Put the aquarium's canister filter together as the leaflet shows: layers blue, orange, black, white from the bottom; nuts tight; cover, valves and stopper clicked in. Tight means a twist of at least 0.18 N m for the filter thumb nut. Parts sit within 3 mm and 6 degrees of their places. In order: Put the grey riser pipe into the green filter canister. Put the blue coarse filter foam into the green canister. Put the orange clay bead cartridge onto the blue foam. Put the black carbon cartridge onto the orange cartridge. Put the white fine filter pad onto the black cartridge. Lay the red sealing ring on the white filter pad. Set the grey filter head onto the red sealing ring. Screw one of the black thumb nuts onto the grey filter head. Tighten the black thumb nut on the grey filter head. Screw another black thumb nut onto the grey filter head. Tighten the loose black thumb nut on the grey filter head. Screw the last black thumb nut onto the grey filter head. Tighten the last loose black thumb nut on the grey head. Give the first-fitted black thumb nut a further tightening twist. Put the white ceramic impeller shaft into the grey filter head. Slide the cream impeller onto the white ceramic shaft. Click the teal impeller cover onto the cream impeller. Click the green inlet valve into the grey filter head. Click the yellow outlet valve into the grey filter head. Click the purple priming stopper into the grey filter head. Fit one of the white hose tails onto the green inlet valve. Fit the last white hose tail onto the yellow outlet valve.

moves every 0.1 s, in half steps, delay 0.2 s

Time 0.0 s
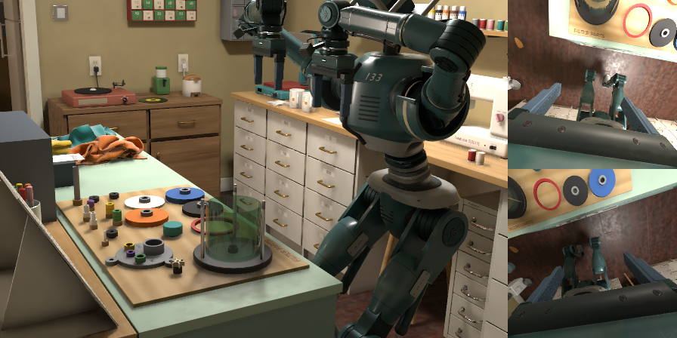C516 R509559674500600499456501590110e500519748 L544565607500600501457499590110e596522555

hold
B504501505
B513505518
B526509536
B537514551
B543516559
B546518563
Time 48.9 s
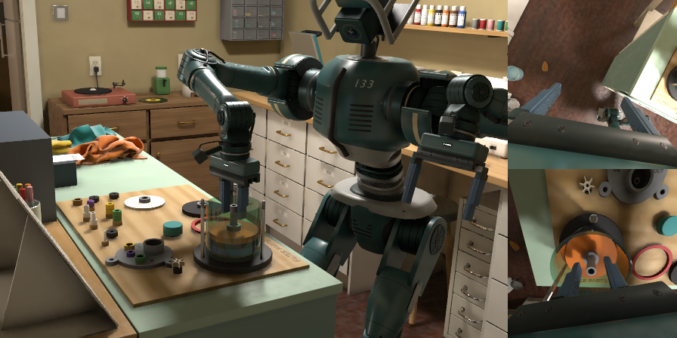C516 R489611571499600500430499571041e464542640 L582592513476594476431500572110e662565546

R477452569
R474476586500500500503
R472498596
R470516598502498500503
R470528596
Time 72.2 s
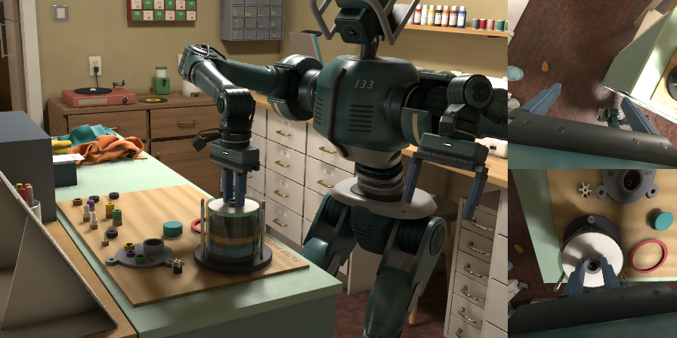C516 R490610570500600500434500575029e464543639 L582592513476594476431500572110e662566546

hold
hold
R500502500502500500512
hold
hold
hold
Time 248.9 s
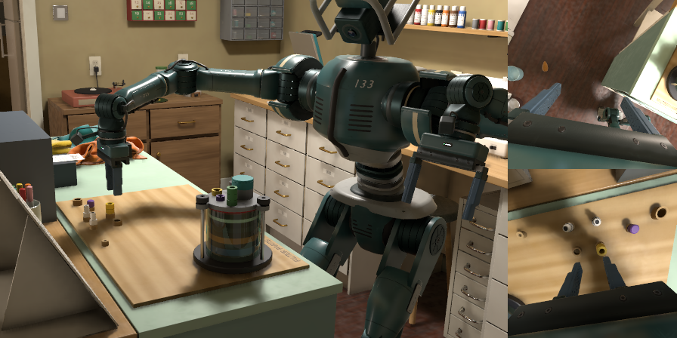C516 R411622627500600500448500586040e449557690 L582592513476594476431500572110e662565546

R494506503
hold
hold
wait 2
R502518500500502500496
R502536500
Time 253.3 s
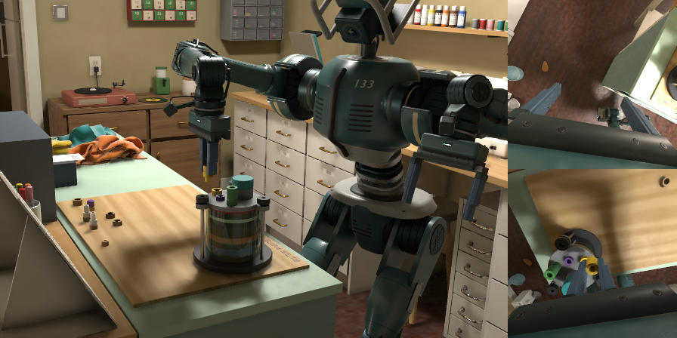C516 R478592575499600501449499586020e460540647 L582592513476594476431500572110e662565546

hold
R500500500
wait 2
R501502504
R501506508500498498500
R501510506
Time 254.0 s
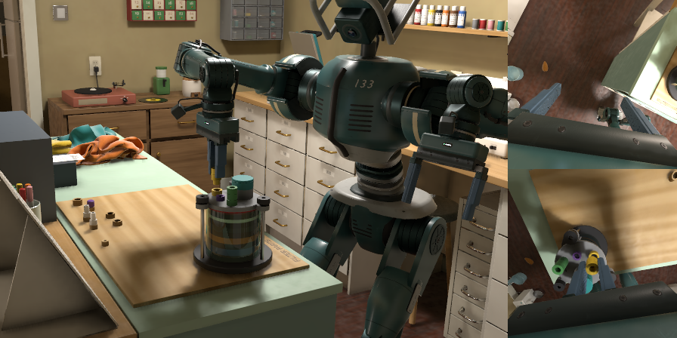C516 R480593574500600500449499586020e461541646 L582592513476594476431500572110e662565546

R500514502
R500516500
R500516500
R500518502
R500524500
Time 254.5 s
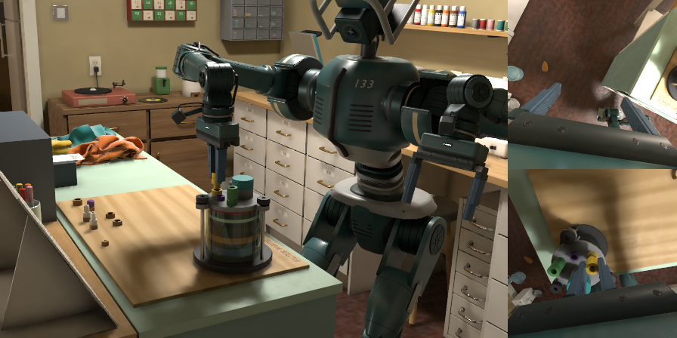C516 R481596575500600500448500585020e460542647 L582592513476594476431500572110e662565546

R500530500
R500532500
R500532500502500500500
hold
hold
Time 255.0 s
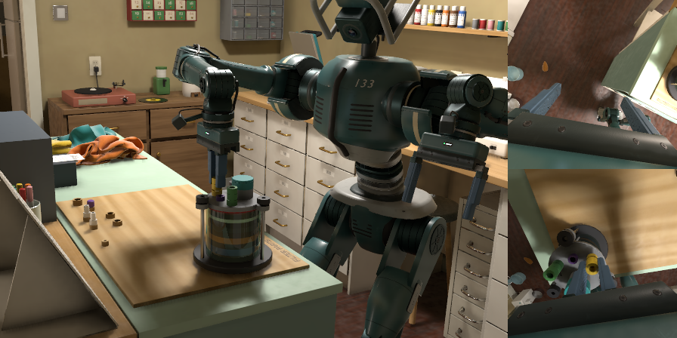C516 R481599575500600500448500585020e459544647 L582592514476594476431500572110e662565546

R500518500
R500512500
R500506500
R500502500
R500500500
R500498500
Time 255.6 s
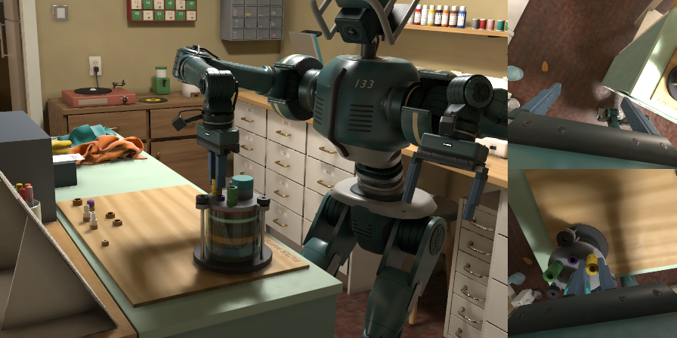C516 R481599575500600500448500585020e460544647 L582592513476594476431500572110e662566546

hold
hold
R500498500500500500510
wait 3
R500490500
R500470500
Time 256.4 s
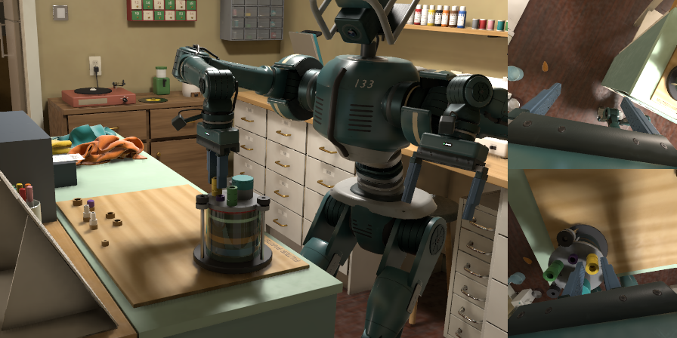C516 R481599575500600500448500585030e460544647 L582592513476594476431500572110e662565546

R494458503500502500500
R487460508500504500500
R471472521500506502500
R453490534500508502500
R439508547500512502500e478498552
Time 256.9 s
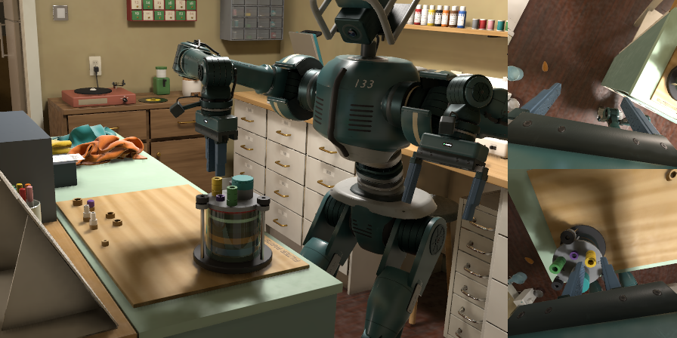C516 R479591576500600500449500586030e460541648 L582592513476594476431500572110e662565546

R428524555501514504500
R421530560501516504503
R421534562501516504500
R421534560501516504500
R423534560501516504500
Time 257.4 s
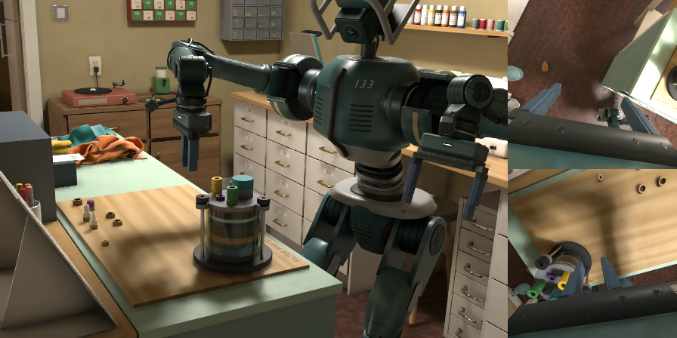C516 R462594589498600500460499592033e454542663 L582592513476594476431500572110e662566546

R419534560501516504500
R419534562499516504500
R421534562499516504503e495516554
R421534560499514504500e498514547
R421534558501516504500e501512542
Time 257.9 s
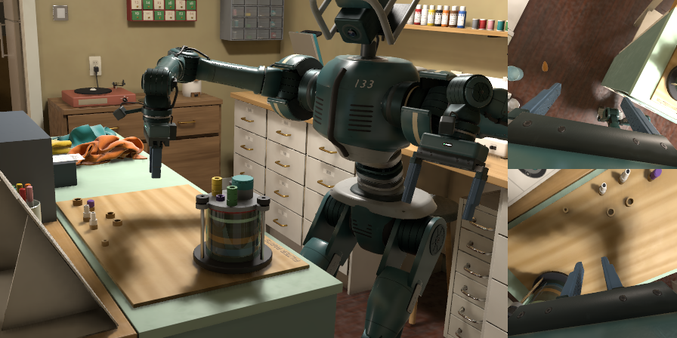C516 R438605607494600500476498597033e450549683 L582592513476594476431500572110e662565546

R419534560501516506500
R423532560499516506500
R423534562499516504500
R423534560499516504500
R421534560499516504500
